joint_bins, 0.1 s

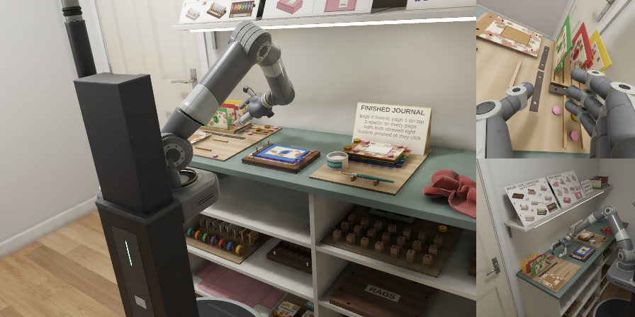R joints 40 42 45 104 34 55 -68, 647 181 931, 18 86 -48, 93 1 37, 54, tips 0 -48 176, 30 32 178, 0 29 178, -30 28 178. Torso joints 633. Base. Camera -722 -909 1435, 71 60 -37, 61 -79 -11

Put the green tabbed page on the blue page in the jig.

127 139 129 125 137 128 130 56 128 131 128 128 125 128 128 128 128 128 128 128 128 128 128 128
